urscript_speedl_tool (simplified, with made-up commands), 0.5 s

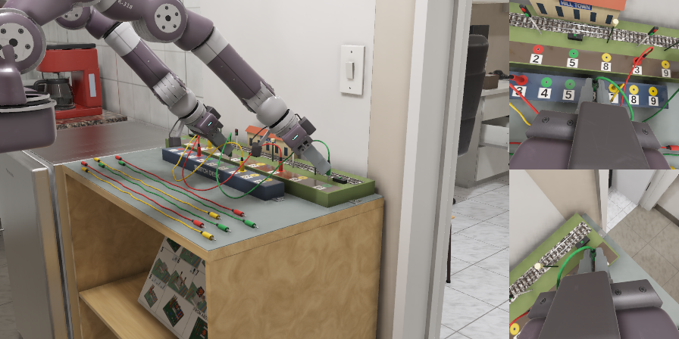R 154 325 1186, 67 74 5, 7 1 -100, 9. L -78 321 1357, 56 74 38, 55 1 -83, 10. Base. Camera 408, 0 27 96, 100 1 0

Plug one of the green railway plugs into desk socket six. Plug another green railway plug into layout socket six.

right: speedl(in_tool([0.000, -0.001, 0.001, 0.00, 0.00, 0.00]), a=5)
right: rq_move(255)
left: speedl(in_tool([0.000, -0.002, 0.000, 0.00, 0.00, 0.00]), a=5)
left: rq_move(255)
set_base([0.000, 0.000, 0.000])
